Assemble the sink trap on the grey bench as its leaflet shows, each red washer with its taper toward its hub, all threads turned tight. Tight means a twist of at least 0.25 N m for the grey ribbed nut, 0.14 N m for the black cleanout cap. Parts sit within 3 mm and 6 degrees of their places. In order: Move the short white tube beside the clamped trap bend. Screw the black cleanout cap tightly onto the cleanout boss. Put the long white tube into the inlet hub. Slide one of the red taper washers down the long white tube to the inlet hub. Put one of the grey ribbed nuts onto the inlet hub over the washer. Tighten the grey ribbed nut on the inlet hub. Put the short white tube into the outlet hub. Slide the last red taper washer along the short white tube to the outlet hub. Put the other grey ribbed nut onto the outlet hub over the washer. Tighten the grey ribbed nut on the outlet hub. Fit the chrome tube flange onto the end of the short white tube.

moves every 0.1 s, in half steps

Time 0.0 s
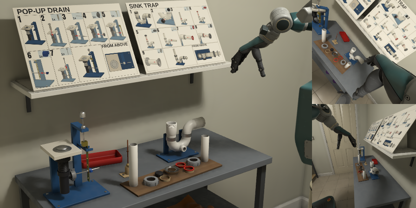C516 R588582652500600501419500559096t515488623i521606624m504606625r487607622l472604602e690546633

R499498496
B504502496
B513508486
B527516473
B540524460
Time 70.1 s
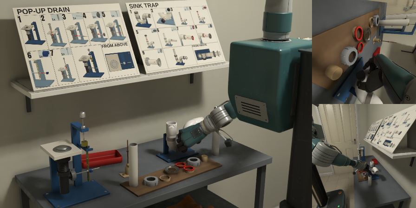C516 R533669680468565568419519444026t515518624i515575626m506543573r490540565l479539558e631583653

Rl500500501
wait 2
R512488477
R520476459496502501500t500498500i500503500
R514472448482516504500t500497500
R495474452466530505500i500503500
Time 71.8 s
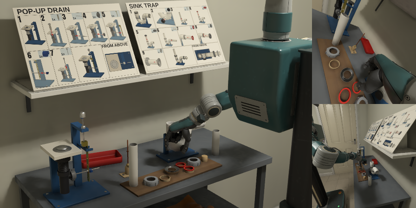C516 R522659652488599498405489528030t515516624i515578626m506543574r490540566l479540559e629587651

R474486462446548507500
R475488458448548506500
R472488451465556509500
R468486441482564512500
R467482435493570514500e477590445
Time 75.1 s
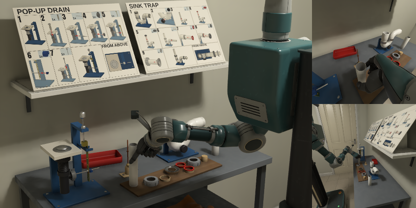C516 R484653617445582515526500596028t515517624i515577626m506543574r490540566l479539559e583628606

Ri500495500
Rt500504500i500494500
Rt500504500i500494500
Rt500504500i500494500
Rt500504500i500494500
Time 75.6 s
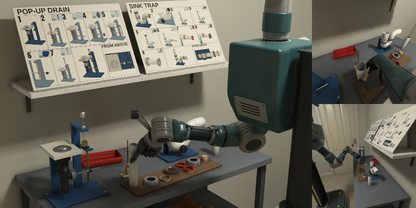C516 R484653617445582515526500596018t515523624i515569626m506543574r490540566l479539559e583628606

Rt500504500i500494500
Rt500503499i500496499
Rt500509498i501490497m500500498r500501498l500500498
Rt501515496i502485495m500500497r500500497
R500500498t501516496m500500497l501500497
Rt501517496i502485496m500500497r500500497
Rm500500497r500500497l501501498
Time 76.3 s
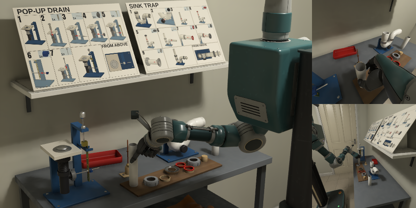C516 R484653617445582515526500596015t515525624i515566625m506544571r490540563l479540556e583628606

Rm500500497l500500498
Rt501511497i502489497m500500497r500500497l500500498
Rt501507498i501493498m500500497l500500498
Rm500500497r500501497l500501498
Rm500500497l500501498
Rm500501498r499501499
hold
Rr499502500
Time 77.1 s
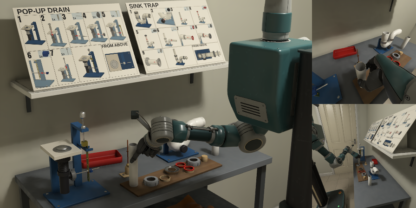C516 R484653617445582515526500596016t515525624i515567625m506544564r490541558l478541552e583628606

R502488498t501507499i501494499m500500501r500501500e496494509
R502468498t501506499l500500501
R505442505t500505499i500495499m500500502r500500501
R511422512500502500500m500500502r500500502l500500502
R529416535502506500500i501495499m500500502e500482533
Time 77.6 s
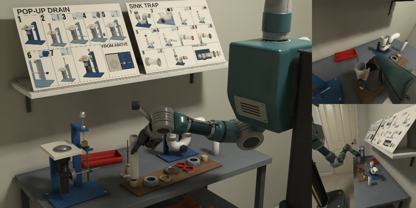C516 R485643618445582515527500596016t515525624i515567625m506544566r490542559l478541553e581626609

R554422565502510500500m500500502l501499501e522482549
R575434591500514498500e544484558
R585440601500516500500e554486558
R588442605500516500500t500506499i500493498e558484556
R588446605500516500500t501507499m500500499l500501499e562480553
